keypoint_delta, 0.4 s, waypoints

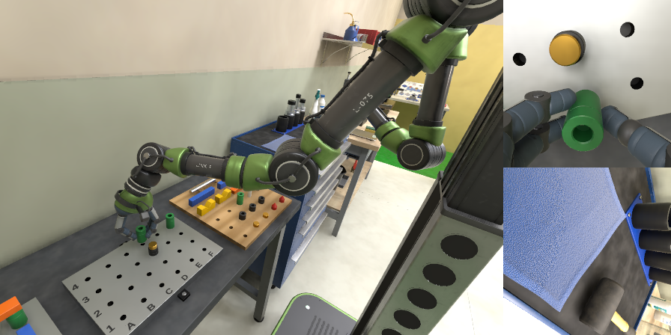R 383 345 1097, -33 67 67, -29 -74 60, 126, tips 0 -75 146, 12 74 147, -12 74 147. L -258 519 513, 2 100 2, -81 3 -58, 17, tips 0 17 145, 12 -17 147, -12 -17 146. Base. Camera 1439, 5 47 88, 99 -11 0

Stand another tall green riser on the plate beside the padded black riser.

R500500500t500500500i500500500m500500500 L500515501512499508488500491t500491496i500509497m500508497 B500500500
